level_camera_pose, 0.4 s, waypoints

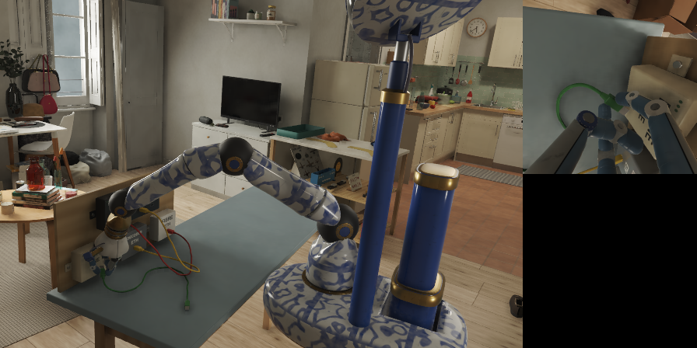R -403 652 1146, -29 93 23, -53 -36 76, 22, tips 0 28 101, 16 8 148, -10 -3 148. Base. Camera 710, 2 27 96, 100 -8 0
R399663537471593523447464576022t500500500i500500500m500500500 B500500500

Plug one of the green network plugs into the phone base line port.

R399663537471593523446464576006t500500501i496492496m505496498
